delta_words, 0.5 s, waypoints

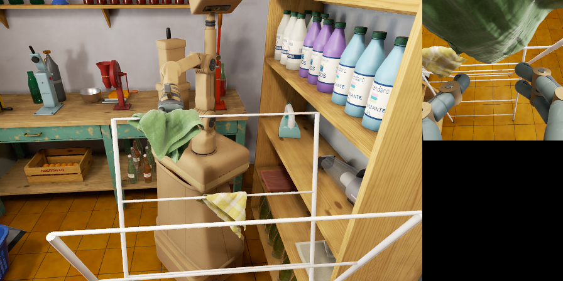R -115 375 725, 7 56 -83, -100 0 -9, 42, tips 0 -29 123, 10 27 124, -10 28 123. Camera 1453, 0 48 88, 100 0 0

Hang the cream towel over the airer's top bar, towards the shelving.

R up 1 away 9 tipaway 1 open 9t500496500i500505499m500504500
